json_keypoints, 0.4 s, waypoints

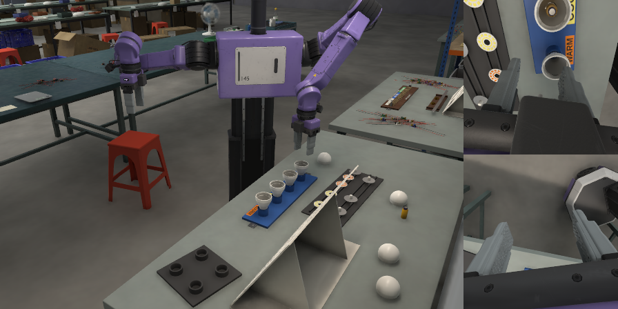R 309 -470 328, 0 0 -100, -97 24 -1, 75. L 376 130 167, 0 0 -100, -83 -55 0, 50. Base. Camera 1653 -229 770, -90 7 -43, 8 100 -1
{"right": {"points": [308.2, -469.6, 447.8, 354.7, -481.2, 328.1, 262.8, -458.4, 327.6]}, "left": {"points": [375.8, 129.6, 286.9, 346.7, 110.7, 166.8, 405.1, 149.2, 167.0]}, "base": [0.0, 0.0, 0.000]}

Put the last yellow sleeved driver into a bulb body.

{"right": {"points": [309.3, -469.7, 447.4, 355.7, -481.3, 327.6, 263.8, -458.5, 327.2]}, "left": {"points": [377.0, 129.9, 286.4, 347.8, 111.0, 166.3, 406.2, 149.5, 166.5]}}
